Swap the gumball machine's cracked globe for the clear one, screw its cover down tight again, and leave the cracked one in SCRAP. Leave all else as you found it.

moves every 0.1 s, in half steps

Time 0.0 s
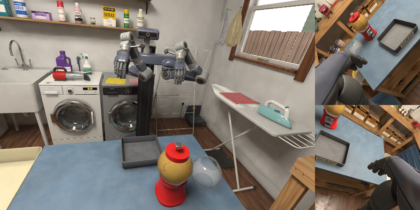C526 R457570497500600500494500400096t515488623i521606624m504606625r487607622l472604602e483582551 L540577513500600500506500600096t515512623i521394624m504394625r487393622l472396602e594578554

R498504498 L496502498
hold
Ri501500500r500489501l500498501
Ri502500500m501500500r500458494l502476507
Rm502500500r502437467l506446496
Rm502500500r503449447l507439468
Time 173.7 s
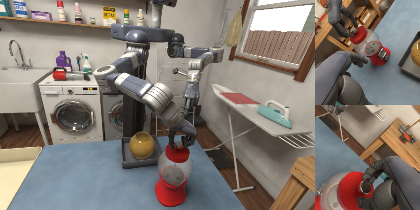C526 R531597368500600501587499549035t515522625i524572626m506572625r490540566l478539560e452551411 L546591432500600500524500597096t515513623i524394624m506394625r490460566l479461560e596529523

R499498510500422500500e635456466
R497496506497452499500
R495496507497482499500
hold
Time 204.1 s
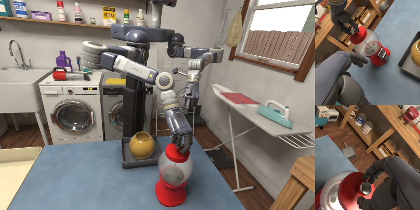C526 R531597368499600500552501415035t515522624i524572625m506572625r490540566l479540558e439530415 L546591432500600500524500597096t515513623i524394624m506394625r490460566l479461560e596530523

R500498500501432497500l500499501
R499502503499434498500
R497500502499432498500
R498500504499430498500
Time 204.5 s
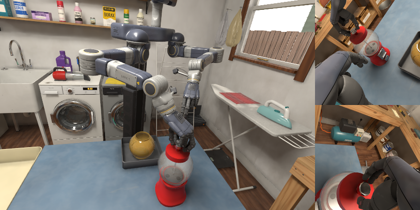C526 R531597368500600500591500457035t515522624i524572625m506572625r490540566l478539559e434537418 L546591432499600500524500597096t515513623i524394624m506394625r490460566l479461560e596530523

R499500505499426498500e558576476
R499500505498416501500e583576468
R499502505498406501500
R500502507500398500500
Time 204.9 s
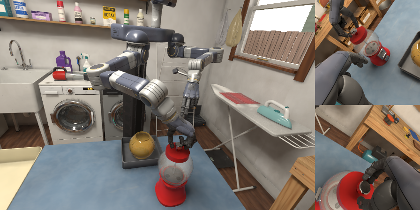C526 R531597368500600500598500522035t515522624i524572625m506572625r490540566l478539559e444551414 L546591432500600500524500597096t515513623i524394624m506394625r490460566l479461560e596530523

R498500508500398500500
R498498508500410500500
R497498511498430501500
R496498509498464501500
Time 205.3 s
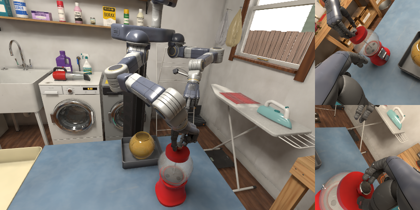C526 R531597368500600500568499573035t515522624i524572625m506572625r490540566l478539559e463548408 L546591432499600500524500597096t515513623i524394624m506394625r490460566l479461560e596530523

hold
hold
R495500507500500500500
hold
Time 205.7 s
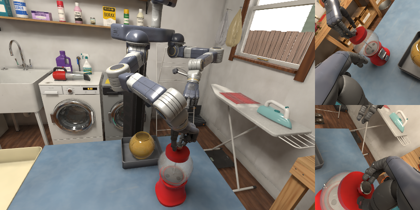C526 R531597368500600501567499574035t515522624i524572625m506572625r490540566l478539559e465547408 L546591432500600500524500597096t515513623i524394624m506394625r490460566l479461560e596530523

hold
hold
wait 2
R496500509
hold
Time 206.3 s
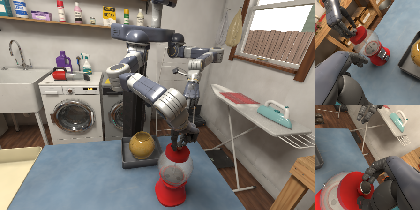C526 R531597368500600501567499574035t515522624i524572625m506572625r490540566l478539559e465547408 L546591432500600500524500597096t515513623i524394624m506394625r490460566l479461560e596530523

Rt500502500i500498500m500498500
R499500510500496500500t500504500i500496500m500496500
R497500511500492500500i500496500m500496500
R496500509498492501500t500503500i500496500m500496500
